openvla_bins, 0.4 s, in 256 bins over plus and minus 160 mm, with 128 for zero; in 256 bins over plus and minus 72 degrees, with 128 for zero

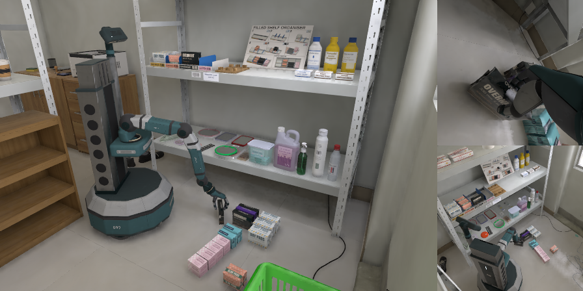R 11 418 1958, 2 96 28, 100 -4 5, 42, tips 15 19 125, 21 76 126, 4 75 125. Base. Camera 1253, -1 -92 -40

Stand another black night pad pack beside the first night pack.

128 128 128 128 128 128 82 128 133 128 128 122 128 128 123 128 128 128 128
